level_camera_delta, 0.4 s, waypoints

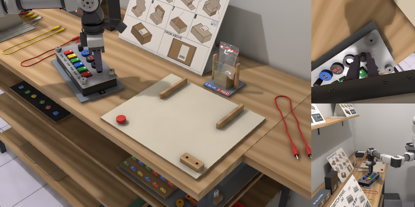R -206 662 1100, -1 100 0, 16 0 -99, 16. Base. Camera 736, -2 60 80, 100 4 0

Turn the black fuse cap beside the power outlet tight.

R499501499500499501515 B500500500
